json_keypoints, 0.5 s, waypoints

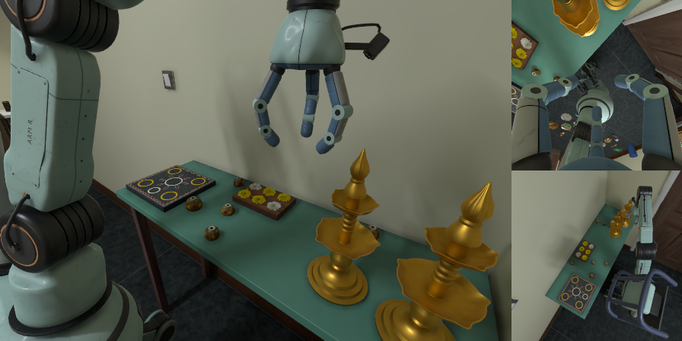R 213 -370 388, -1 0 -100, -97 -24 1, 62, tips 0 -39 147, 34 19 147, -33 20 146. Base. Camera -84 -514 489, 72 55 -44, 61 -80 0
{"arm": {"points": [213.6, -369.8, 507.7, 252.4, -359.8, 387.4, 173.3, -379.7, 387.9], "thumb": [0.0, -39.0, 146.5], "index": [33.6, 19.2, 146.7], "middle": [-33.4, 19.5, 146.2]}, "base": [0.0, 0.0, 0.000]}

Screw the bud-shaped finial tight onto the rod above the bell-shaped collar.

{"done": true}
